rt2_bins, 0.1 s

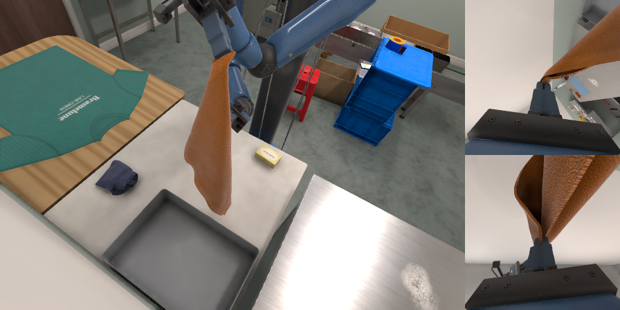R 551 47 367, 85 11 51, 8 94 -33, 3. L 603 60 583, 62 72 -30, -64 24 -73, 3. Base. Camera 932 242 800, -56 -22 -80, -50 86 11

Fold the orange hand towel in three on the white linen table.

0 128 128 128 128 128 128 255 128 128 128 128 128 128 252 128 128 128
